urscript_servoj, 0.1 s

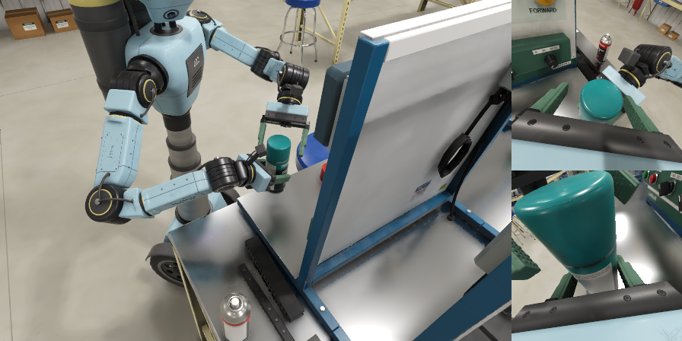R joints 5 57 2 118 -86 55 -32, 449 -276 152, 55 70 -46, 79 -62 -1, 65. L joints 75 -13 -59 65 -101 60 -22, 453 -284 242, 2 -83 -56, -100 -3 0, 100. Torso joints 325. Camera 530 -920 793, -16 69 -71, 97 24 2
servoj([0.0900, 1.0029, 0.0332, 2.0554, -1.4978, 0.9602, -0.5620]) # right
rq_move(104) # right
servoj([1.3006, -0.2340, -1.0316, 1.1421, -1.7630, 1.0444, -0.3775]) # left
rq_move(23) # left
set_torso([0.325])

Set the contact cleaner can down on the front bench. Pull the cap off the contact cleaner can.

servoj([0.0891, 1.0032, 0.0348, 2.0570, -1.4971, 0.9596, -0.5615]) # right
rq_move(127) # right
servoj([1.3004, -0.2356, -1.0333, 1.1437, -1.7651, 1.0430, -0.3737]) # left
rq_move(116) # left
